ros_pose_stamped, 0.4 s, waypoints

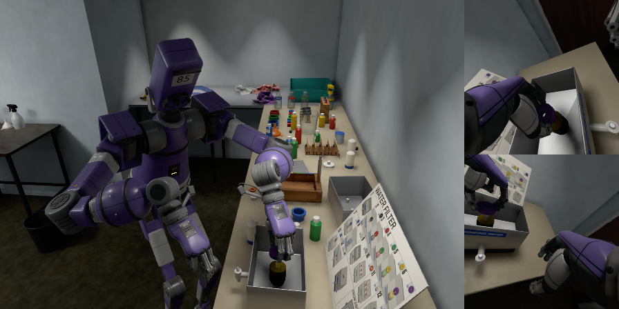R 560 -200 194, 0 0 -100, 100 9 0, 55, tips 15 12 125, 24 81 126, 6 81 125, -10 40 66. L 629 14 171, 0 0 -100, -96 29 0, 41, tips 15 -19 124, 24 -75 125, 6 -75 125, -10 -43 56. Base. Camera 1137 -498 818, -73 53 -43, 60 80 -4
right_pose: {position: {x: 0.5595, y: -0.1999, z: 0.1939}, orientation: {x: -0.674, y: -0.738, z: -0.002, w: 0.001}}
right_gripper: {position: 0.0546}
right_thumb: {thumb_x: 0.0152, thumb_y: 0.0118, thumb_z: 0.1246}
right_index: {index_x: 0.0240, index_y: 0.0814, index_z: 0.1255}
right_middle: {middle_x: 0.0063, middle_y: 0.0814, middle_z: 0.1251}
right_ring: {ring_x: -0.0101, ring_y: 0.0402, ring_z: 0.0661}
left_pose: {position: {x: 0.6288, y: 0.0144, z: 0.1706}, orientation: {x: -0.597, y: 0.802, z: 0.001, w: 0.001}}
left_gripper: {position: 0.0406}
left_thumb: {thumb_x: 0.0152, thumb_y: -0.0192, thumb_z: 0.1240}
left_index: {index_x: 0.0237, index_y: -0.0749, index_z: 0.1252}
left_middle: {middle_x: 0.0064, middle_y: -0.0746, middle_z: 0.1251}
left_ring: {ring_x: -0.0101, ring_y: -0.0428, ring_z: 0.0559}
base: {forward: 0.0000, left: 0.0000, turn_left: 0.000}

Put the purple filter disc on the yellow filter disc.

right_pose: {position: {x: 0.5595, y: -0.1996, z: 0.1942}, orientation: {x: -0.674, y: -0.738, z: -0.002, w: 0.001}}
right_gripper: {position: 0.0547}
right_thumb: {thumb_x: 0.0152, thumb_y: 0.0111, thumb_z: 0.1246}
right_index: {index_x: 0.0241, index_y: 0.0816, index_z: 0.1256}
right_ring: {ring_x: -0.0100, ring_y: 0.0402, ring_z: 0.0662}
left_pose: {position: {x: 0.6314, y: 0.0136, z: 0.1618}, orientation: {x: -0.597, y: 0.802, z: 0.001, w: 0.001}}
left_gripper: {position: 0.0256}
left_thumb: {thumb_x: 0.0164, thumb_y: -0.0362, thumb_z: 0.1203}
left_index: {index_x: 0.0226, index_y: -0.0661, index_z: 0.1232}
left_middle: {middle_x: 0.0063, middle_y: -0.0679, middle_z: 0.1237}
left_ring: {ring_x: -0.0101, ring_y: -0.0429, ring_z: 0.0558}
